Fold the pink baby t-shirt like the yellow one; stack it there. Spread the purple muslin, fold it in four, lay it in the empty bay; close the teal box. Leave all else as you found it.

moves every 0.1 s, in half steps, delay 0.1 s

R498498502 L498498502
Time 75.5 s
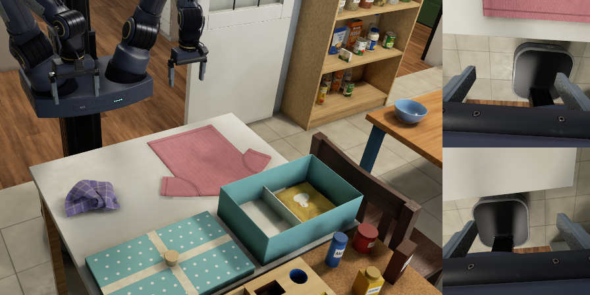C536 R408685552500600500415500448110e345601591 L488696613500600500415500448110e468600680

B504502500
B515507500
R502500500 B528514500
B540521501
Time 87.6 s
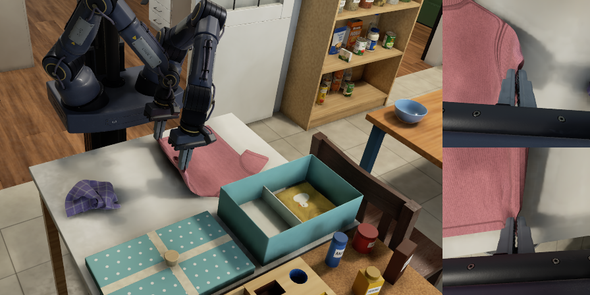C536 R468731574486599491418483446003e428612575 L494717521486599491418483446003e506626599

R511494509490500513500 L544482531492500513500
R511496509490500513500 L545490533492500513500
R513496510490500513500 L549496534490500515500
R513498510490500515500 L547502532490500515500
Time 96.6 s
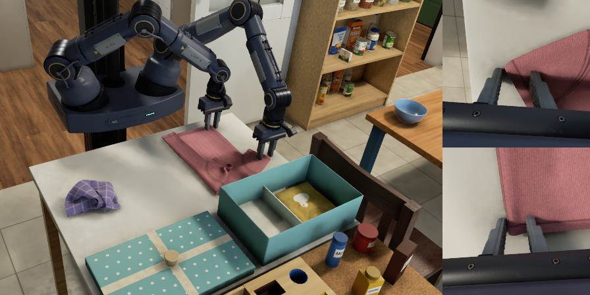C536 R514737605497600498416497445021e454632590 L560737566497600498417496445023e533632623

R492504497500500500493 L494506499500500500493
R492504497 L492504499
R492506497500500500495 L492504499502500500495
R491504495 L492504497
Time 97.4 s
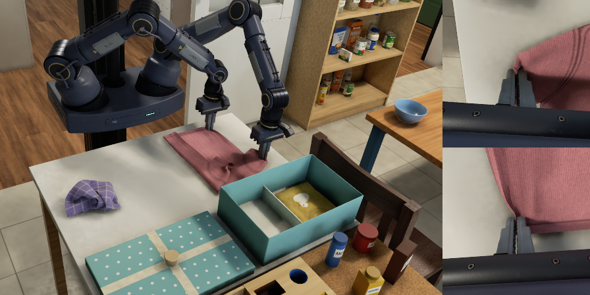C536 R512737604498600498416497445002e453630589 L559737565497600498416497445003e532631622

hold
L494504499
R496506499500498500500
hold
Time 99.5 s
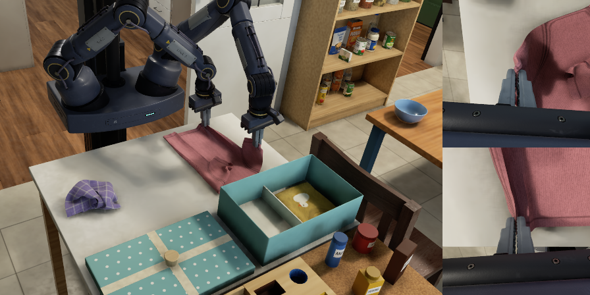C536 R508731601511599508417513446002e443621581 L550719559511599507417514446003e519621617

R485488492508500487500 L458476475508500487500
R483492490510500487500 L454482472508500487500
R483494490510500487500 L454486472508500487500
R483494490510500487500 L454492472508500487500
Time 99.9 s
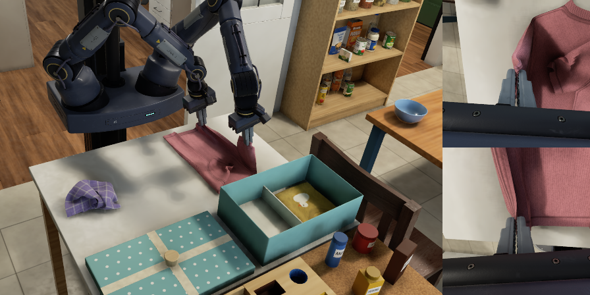C536 R505729599520597514419524447002e437618575 L541715553521597513419525447003e511620611

R481496490508498485500 L452498472510500485500
R481500490508500485500 L454502472510500485500
R483502492510500485500 L456508471510500485500
R483504492510500485500 L458514473510500485500
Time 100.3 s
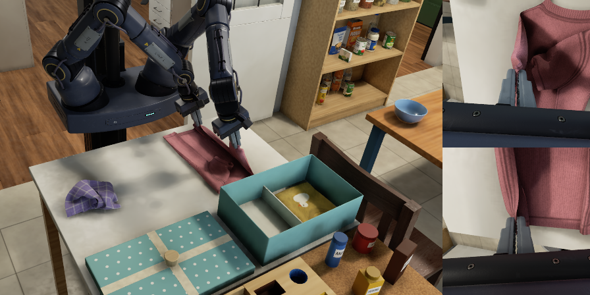C536 R501728597531593520422537449002e431617567 L531715547531593520422537449003e503622601

R485506492510500485500 L459518477510500485500
R487506494510500487500 L463520481508500485500
R487506494510500487500 L469524482508502485500
R489508495508500485500 L474528485510502487500
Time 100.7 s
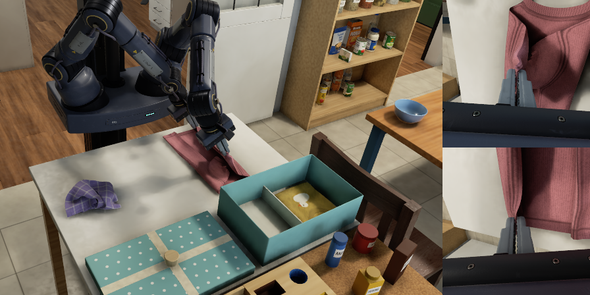C536 R499730595540587527427549452002e427620559 L523719542541587527427549452003e494628592

R491508495508500485500 L478528487508500487500
R494508499508498487500 L483528490508500487500
R494510499509500489500 L487528492508500487500
R496510501509500489500 L489528495506500487500
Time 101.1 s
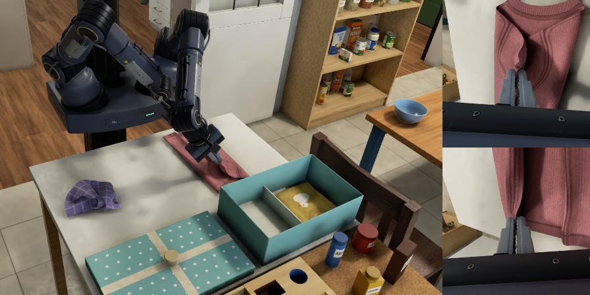C536 R497732594549581532433559455002e424625550 L519726539549581533432559456003e488636585

R496508501509500489500 L492526497507500489500
R498506500507500489500 L496522499507500491500
R498506502505500491500 L496520501505500491500
R498504502503500494500 L498514502503500494500
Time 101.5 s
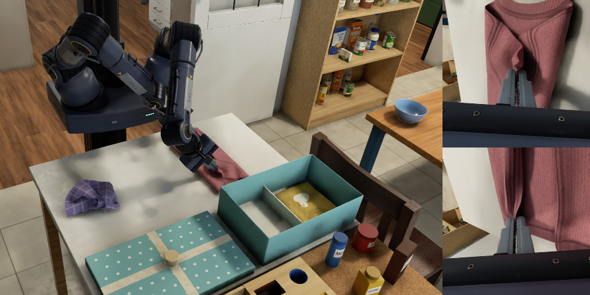C536 R496734593555575537437566459002e422631543 L517731538555575537437566459003e484642580

hold
hold
hold
hold
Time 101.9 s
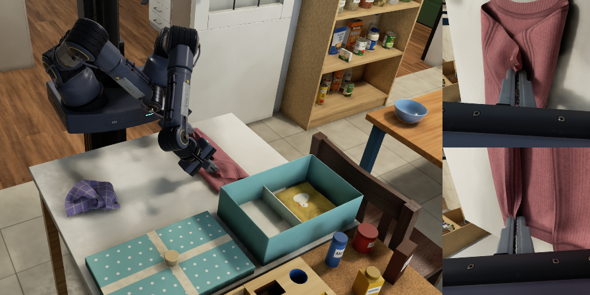C536 R496734593557573537439568460002e421632542 L517733538557573537439568460003e484643580

R500500502
R502500504 L501500504
hold
hold
hold
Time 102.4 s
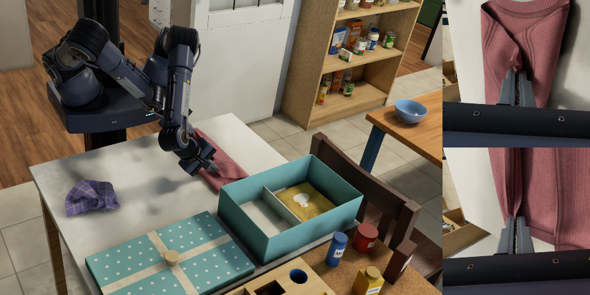C536 R497734594557573537439568460002e422632543 L518733538557573537439568460003e484643580

hold
hold
hold
hold
hold
L500500502
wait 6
R498496502500500500510 L500496502500500498510
R498494500500500500520 L498494500500500500519
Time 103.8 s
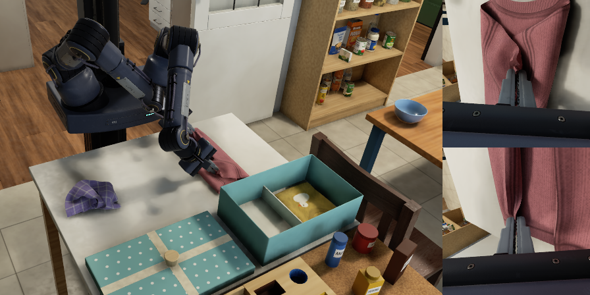C536 R497734594557573537439568460002e422631543 L518733538557573537439568460003e484643580

R498490498 L496490501
R494486499500500500523 L494486499500500500527
R489484495 L489482495
R483482492 L483480490
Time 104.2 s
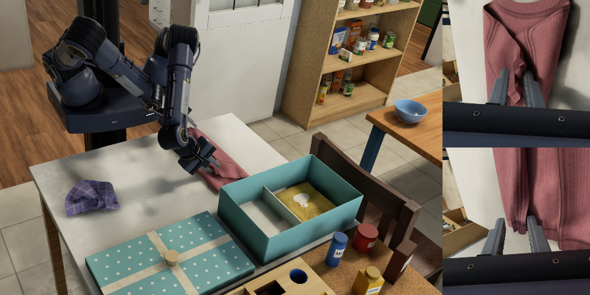C536 R495731593557573537438568460029e419630542 L516730537557573537439568460030e483642580

R476480487 L476478487
R472478483 L472476483
R469472482 L469472482
R470470484498498500500 L472470483
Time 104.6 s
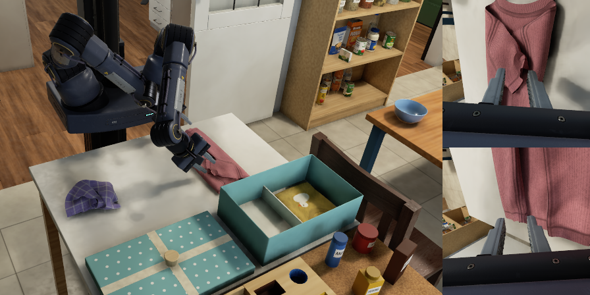C536 R490726589557573537439568460029e409627540 L511725534557573537439568460030e480642579

R476476487494490501500 L480470488501508504500e501490504
R483486492490484501503 L493474495501518508503
R487490494488482500500 L504474501499522510500
R485490496486480500500 L505474505499522510500
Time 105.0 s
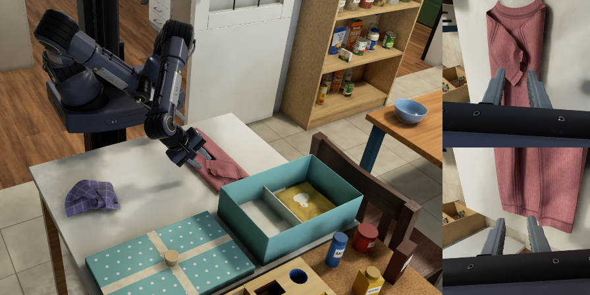C536 R485723586553576538443565450033e402626539 L508719532557576531432565467032e481637582

R483490496486478500500 L507474509499522510500
R483490496486478502500 L512478515499524510500
R485492494486478502500 L519480520500524512500
R485492494486478500500e485504494 L521480523500524512500
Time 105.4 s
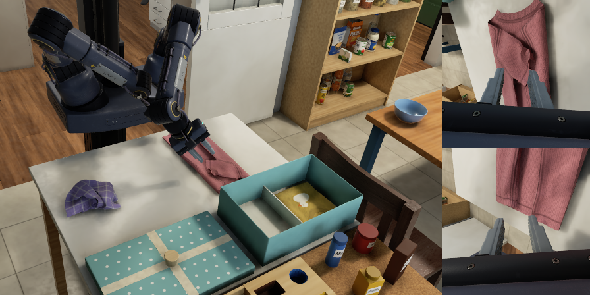C536 R482721585546580538452559435032e398625538 L511715534555581521422559480033e485628589

R485492496486478500500e485504496 L524482529500524512500
R485492496486478500503e490500499 L523484535500524512503
R485494496484478500500e494498501 L526486543500524512500
R485496496484478502500 L524490547500526512500
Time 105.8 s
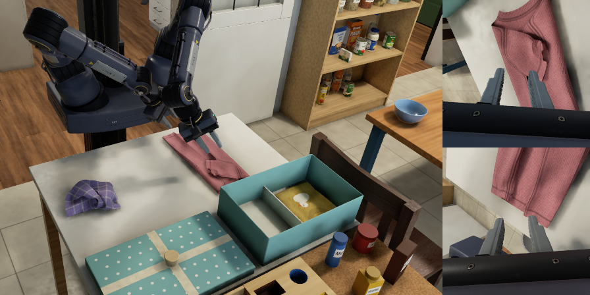C536 R479719583540584536464551421032e396625538 L516711541551585511414551495033e493618600

R486496498484476502500 L523494552500526512500
R488496500484476500500 L523494555499524510500
R488498498484478500500 L520496562502524512500
R488500500484478500500 L516500564502526512500
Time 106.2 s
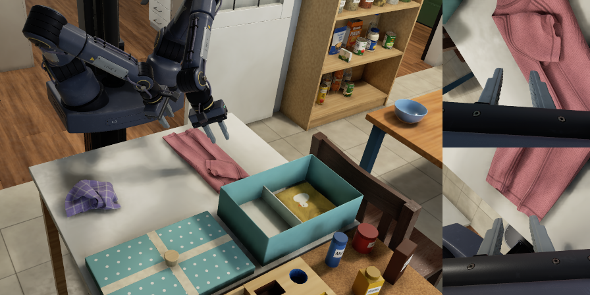C536 R476719583534589532479540411035e396623539 L521711553544590502411544512036e500611615

R490500499484476500500 L512504565500526512500
R490502499486476502503 L506504566500526512503
R492502501486478502500 L501506566500526512500
R494504503484478500500 L497508569500524512500
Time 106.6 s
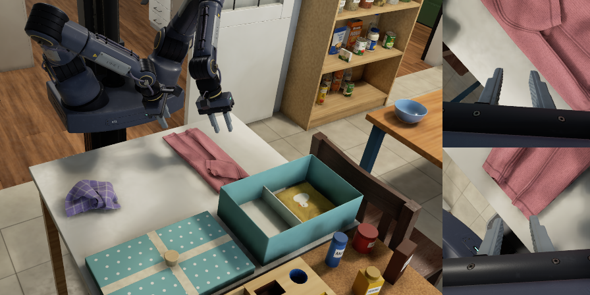C536 R474719582528592527495530405035e397622540 L523712567535593493412536530039e505606630

R494504501484476500500 L493510569502524512500
R496504501484476500504 L486512566502526512500
R498506502484476500500 L480514563500526512500
R499508504484478500500 L476516562500526512500
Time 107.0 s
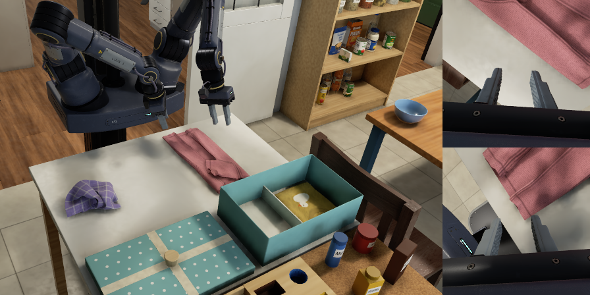C536 R473720582524595520513518402040e401621542 L521715582525596488416528547039e506603644

R498508502486478502500 L473516554500524512503
R500506502486478502500 L468516549502524512500
R504506503484478500500 L465516543502524512500
R505508505484478500503 L463518539500524512500
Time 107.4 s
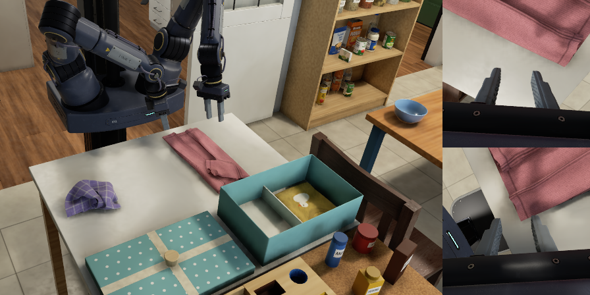C536 R474722583520597513529507405040e406621544 L514719592513598484424520562042e505602653

R505510505486480500500 L460518533500524512500
R504508503486480500500e523506503 L459518525502524512500
R504508503486480500500e523506503 L460518517501522510500
R507508505486480500500e525504509 L459520511499522510503
